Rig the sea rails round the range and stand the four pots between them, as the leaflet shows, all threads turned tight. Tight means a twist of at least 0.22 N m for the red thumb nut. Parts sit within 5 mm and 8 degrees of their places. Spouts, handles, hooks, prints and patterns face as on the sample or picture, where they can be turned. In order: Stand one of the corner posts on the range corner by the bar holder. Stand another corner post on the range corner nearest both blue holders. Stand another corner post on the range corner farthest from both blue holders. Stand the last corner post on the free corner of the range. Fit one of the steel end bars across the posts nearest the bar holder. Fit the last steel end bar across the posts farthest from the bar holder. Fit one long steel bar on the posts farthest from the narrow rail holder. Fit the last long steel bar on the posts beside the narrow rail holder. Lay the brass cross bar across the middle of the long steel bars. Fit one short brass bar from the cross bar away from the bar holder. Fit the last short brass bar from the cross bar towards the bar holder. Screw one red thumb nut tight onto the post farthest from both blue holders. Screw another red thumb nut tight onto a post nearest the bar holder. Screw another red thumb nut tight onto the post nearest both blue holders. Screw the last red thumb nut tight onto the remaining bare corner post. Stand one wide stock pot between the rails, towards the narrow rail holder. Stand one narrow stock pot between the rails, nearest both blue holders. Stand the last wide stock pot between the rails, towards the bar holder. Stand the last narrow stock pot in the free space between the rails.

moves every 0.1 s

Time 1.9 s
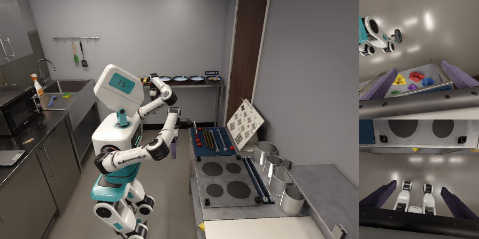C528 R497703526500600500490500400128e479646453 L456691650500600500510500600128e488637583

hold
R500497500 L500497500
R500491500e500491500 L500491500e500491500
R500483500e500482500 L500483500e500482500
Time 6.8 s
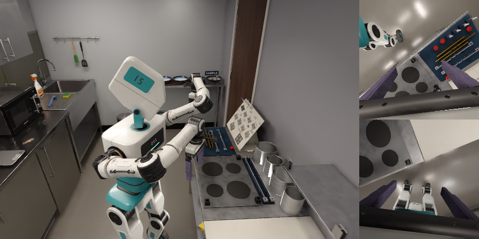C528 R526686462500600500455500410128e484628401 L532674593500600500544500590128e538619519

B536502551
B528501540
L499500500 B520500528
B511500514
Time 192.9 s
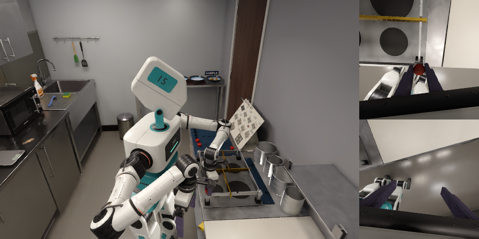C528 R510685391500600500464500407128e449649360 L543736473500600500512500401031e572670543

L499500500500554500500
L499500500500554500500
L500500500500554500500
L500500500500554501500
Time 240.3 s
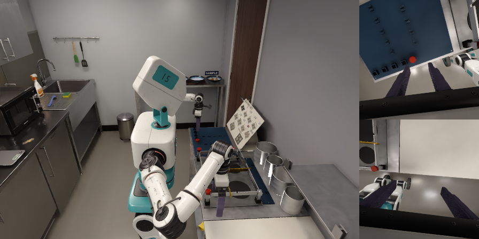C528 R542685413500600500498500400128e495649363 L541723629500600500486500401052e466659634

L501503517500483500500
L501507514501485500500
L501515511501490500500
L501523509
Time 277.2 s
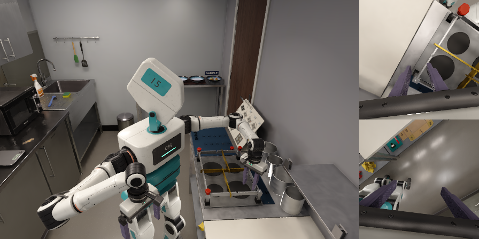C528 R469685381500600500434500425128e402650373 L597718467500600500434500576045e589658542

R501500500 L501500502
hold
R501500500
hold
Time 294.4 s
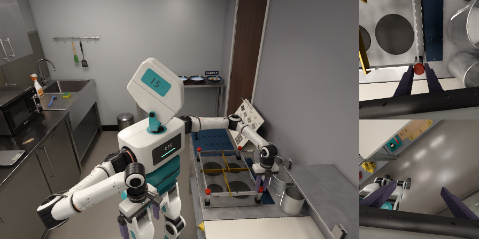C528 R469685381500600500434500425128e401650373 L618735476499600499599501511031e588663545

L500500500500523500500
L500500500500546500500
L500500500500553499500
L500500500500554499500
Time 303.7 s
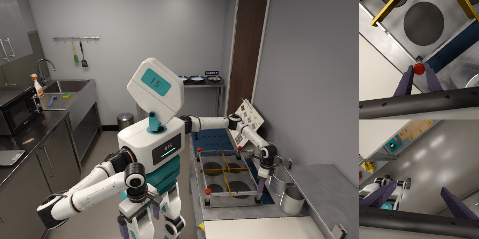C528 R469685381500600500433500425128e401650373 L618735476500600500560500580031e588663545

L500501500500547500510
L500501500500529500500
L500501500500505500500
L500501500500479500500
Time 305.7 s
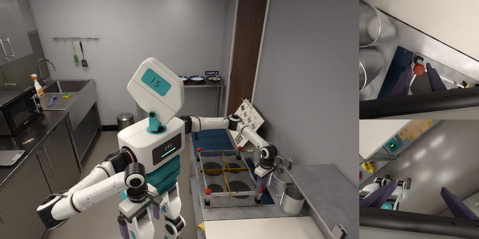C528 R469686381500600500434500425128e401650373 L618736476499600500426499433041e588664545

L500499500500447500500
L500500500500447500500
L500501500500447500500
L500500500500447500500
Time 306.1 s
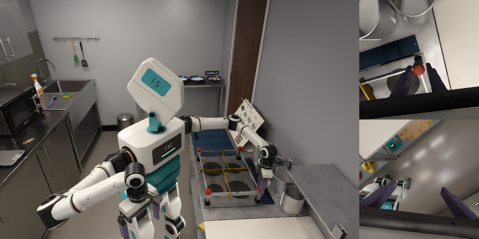C528 R469685381500600500434500425128e401650373 L618736476500600499499499400041e588664546

L500500500501448500500
L500500500501448500500e500498499
L500500500500447500500
L500500500500447500500
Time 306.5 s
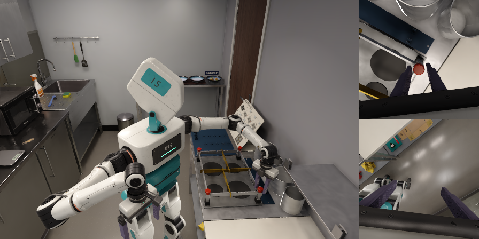C528 R469685381500600500434500425128e401649373 L618736476500600500571500430041e588664545

L500500500500447501500
L500500500500447500500
L500500500500451500460e500498501
L500500500500468500500
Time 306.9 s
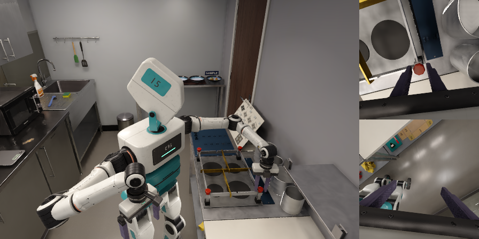C528 R469686381500600500434500425128e401650373 L618736476500600499600500497041e588664546

L500500500500486500500
L500500500
hold
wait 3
L500500500500520500500
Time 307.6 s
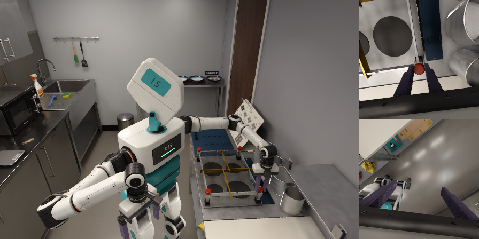C528 R469685381500600500434500425128e401650373 L618736476500600500600500503031e588664546

L500500500500542500500
L500500500500552500500
L500500500500553500500
L500500500500553500500
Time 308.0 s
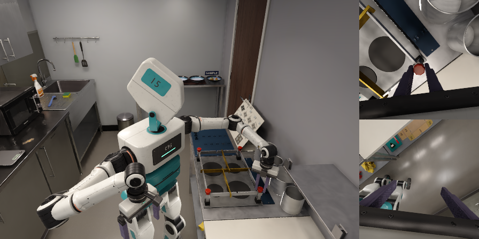C528 R469685381500600500434500425128e401650373 L618736476499600500581500441032e588664545

L500500500500553500500
L500500499499553500500e500496501
L500500499499553500500
L500500500500554499500
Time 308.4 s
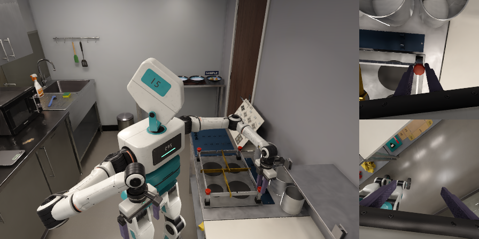C528 R469685381500600500434500425128e401650373 L618736476499600500517500401032e588663545

L500501500500553499500
L500501500499553500500
L500501500499553500500
L500501500500553500500
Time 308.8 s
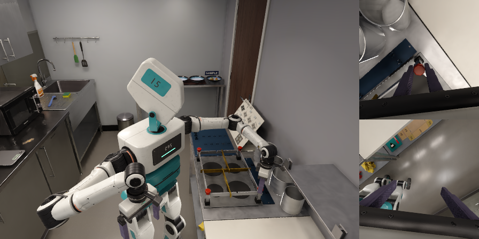C528 R469685381500600500434500425128e401650373 L618736476500600499444499417032e588664546

L499500500500553500500
L500500500500553500500
L500500500500553500500e500497500
L500500500500553500500
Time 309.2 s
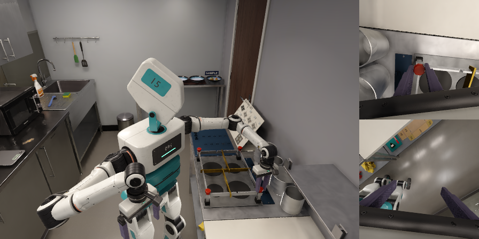C528 R469685381500600500434500425128e401650373 L618736476500600500402500480032e588664545

L500500500500553500500
L500501500500553500500
L500501500500550500500
L501501501500532500500
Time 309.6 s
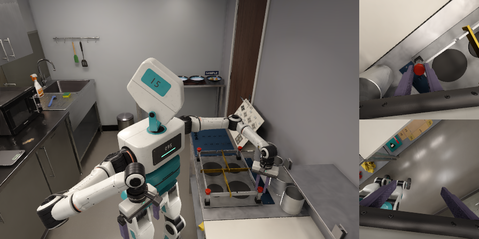C528 R469685381500600500434500425128e401650373 L618736476500600500415500552032e588664545

hold
L501500500500504500500
hold
L500500500500502500514
hold
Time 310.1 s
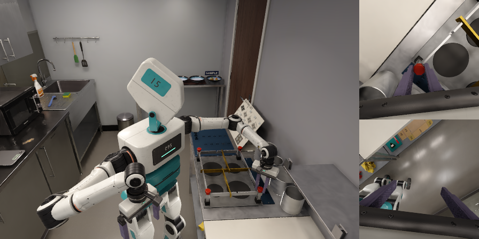C528 R469685381500600500434500425128e401650373 L618736476499600500420500560031e588664545

hold
hold
hold
hold
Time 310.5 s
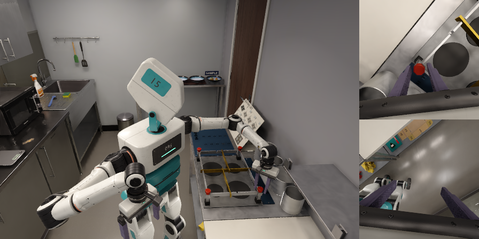C528 R469685381500600500433500425128e401650373 L618736476500600500421500561045e588664545

L500499500
L500493500
L500485501
L501476504500498500500
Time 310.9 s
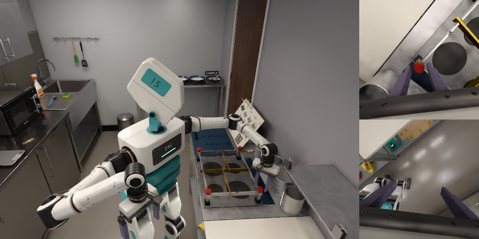C528 R469685381500600500434500425128e401650373 L618731477499600500421500561045e588663546

L503472511500497500481
L507479526500496500500
L511489542500494500500
L513496550500494501500
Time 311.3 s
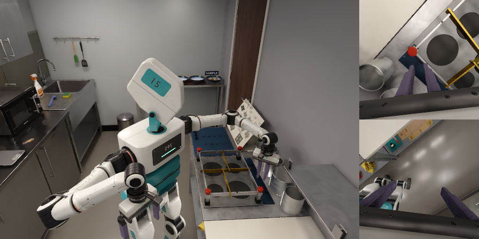C528 R469685381500600500434500425128e401650373 L621723491500600500416500555026e586660555

L513499550500494501500e487497536
L513501550500494500500
L514500550500495500500
L514500551501495500500
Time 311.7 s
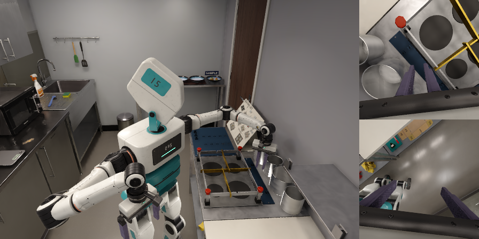C528 R469685381500600500434500425128e401650373 L627723513499600499412500547026e580659570

L514500551501494500500
L513500551501494500500
L513500551500495500500
L513500550500495500500
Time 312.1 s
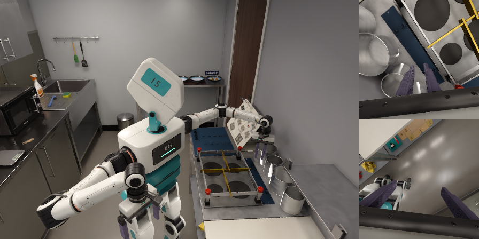C528 R469685381500600500434500425128e401650373 L633723536499600499408500540026e574660581

L513500550501494500500
L514500550501494500500
L514500551501494500500
L513500551501495499500
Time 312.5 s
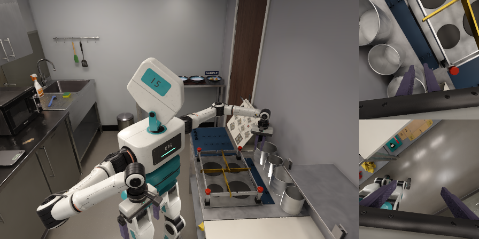C528 R469685381500600500434500425128e401650373 L638723556499600499405499532026e570660586

L513500550500495499500
L513503547500495500500
L511506541501495500500
L507510526501496500500
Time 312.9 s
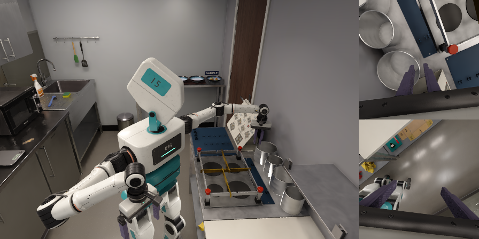C528 R469685381500600500434500425128e401650373 L643724577499600499403499525026e569660586

L504511512501497499500
L502508503
hold
L500500500
hold
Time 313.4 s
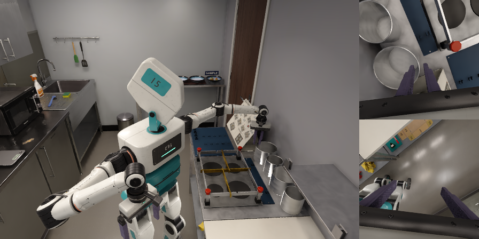C528 R469685381500600500434500425128e401650373 L644728580500600500402500522026e569661586

L500501500
L501507501
L501514503
L501519502
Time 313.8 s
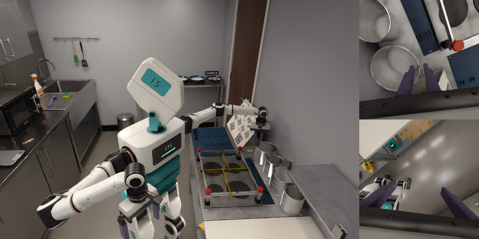C528 R469685381500600500434500425128e401650373 L644731581500600500402500522026e570661586

L500520501
L500518499
L500515499
L500509500
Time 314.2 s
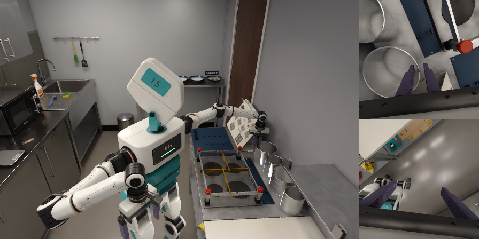C528 R469685381500600500434500425128e401650373 L644739581500600500402500522026e570662585

hold
hold
hold
L500500500500500500474
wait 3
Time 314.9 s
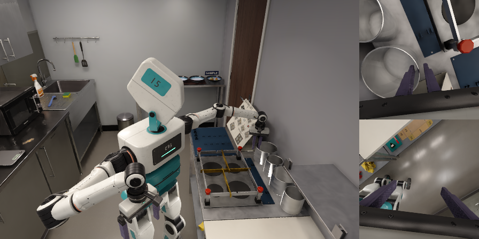C528 R469685381500600500434500425128e401650373 L644740581500600500402500522026e570662585

hold
hold
L499495501
L496488501
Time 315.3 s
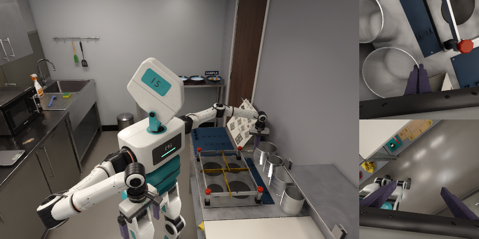C528 R469685381500600500433500425128e401650373 L644740581500600500403500523002e570662585

L493479499
L491472498
L490467499
L490467499
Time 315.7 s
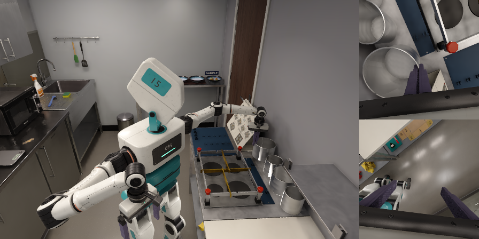C528 R469685381500600500434500425128e401650373 L640729581499600501402499522002e566660589

L490469499
L489469499
L487466498
L484461497e491501509
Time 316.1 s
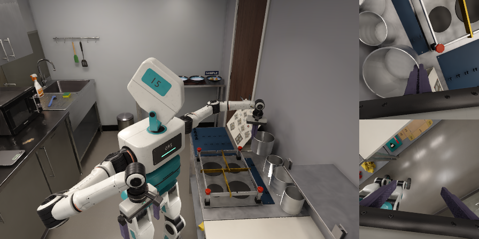C528 R469685381500600500434500425128e401650373 L635715580499600500402499522002e562659593

L479464487e490503509
Re500501499 L473475473e488504510
L470487462
L469495457
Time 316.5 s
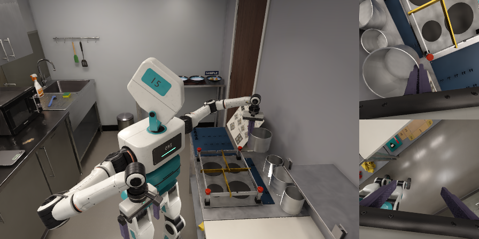C528 R469685381500600500434500425128e401650373 L624704570500600501402499522002e558660596

L469499456
L469499455
L469499455
L469499455
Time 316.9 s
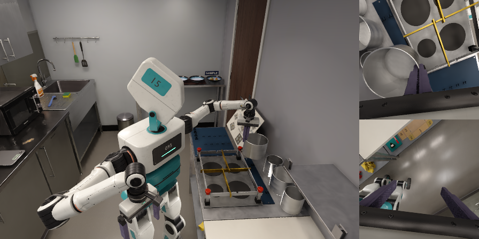C528 R469685381500600500433500425128e401650373 L610704551499600501402499522002e557660597

L469499455
L469499455
L469500455
L469500455
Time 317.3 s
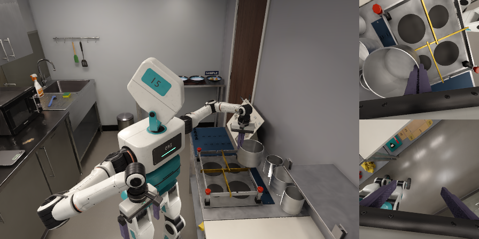C528 R469685381500600500434500425128e401650373 L597704532499600501402499522002e562659593

L469499455
L469498455
L470501458
Re500501500 L473506462e519495476
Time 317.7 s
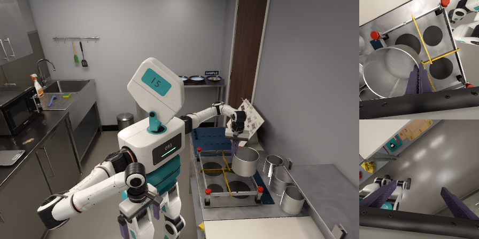C528 R469685381500600500434500425128e401650373 L583705512499600501402499522002e572658583

L481510472
L490512485
L497510495
L500504499
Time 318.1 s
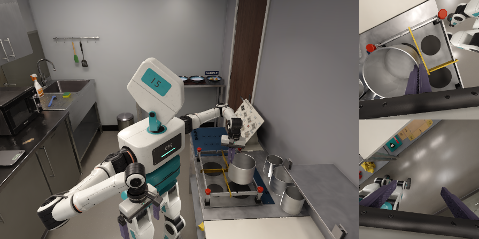C528 R469685381500600500434500425128e401650373 L578710505499600500402499522002e576657578

L500499500
hold
hold
L500498500499500498500
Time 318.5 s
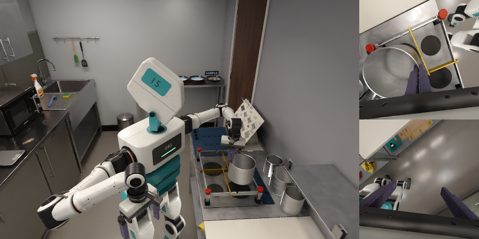C528 R469685381500600500434500425128e401650373 L578710505499600500402499522002e576658578

L500499500
L501504499500500497500
L502511498
L501517499499500498500
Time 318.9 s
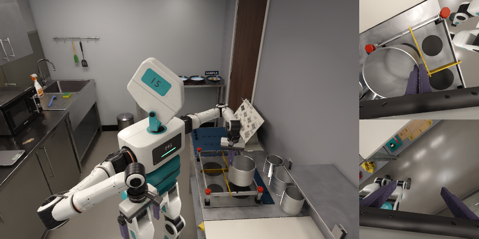C528 R469685381500600500434500425128e401650373 L578714504500600500402500522002e576658578

L501522499
L500525500
L500527500
L500527500
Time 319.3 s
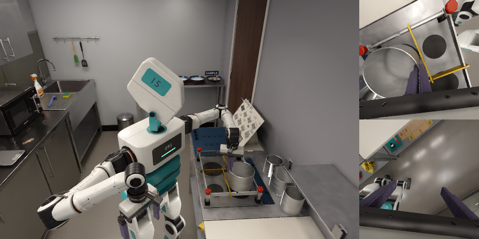C528 R469685381500600500434500425128e401650373 L578727504501600499402501522002e575660580

L500525500
L500518500
L500511500
L500507500
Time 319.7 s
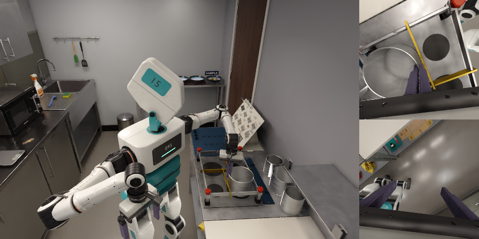C528 R469685381500600500433500425128e401650373 L578735504501600499402501522002e575662580

L500505500
L500502499
hold
hold
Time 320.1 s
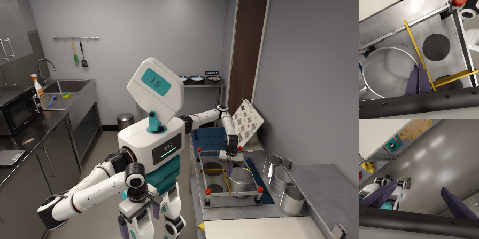C528 R469685381500600500434500425128e401650373 L578736504501600500402501522002e575663579

L501500500500500499524
hold
hold
hold
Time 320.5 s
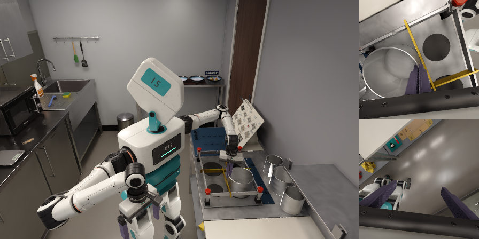C528 R469685381500600500434500425128e401650373 L578736504500600500402501522013e575663579

hold
hold
L500499500
L500493500
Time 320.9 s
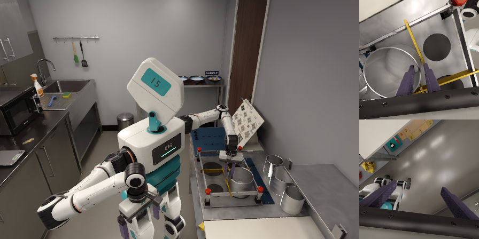C528 R469685381500600500434500425128e401650373 L578736504501600500402501522026e575663579

L500485500
L500477501
L503471502500502501500
L515473508500503501500
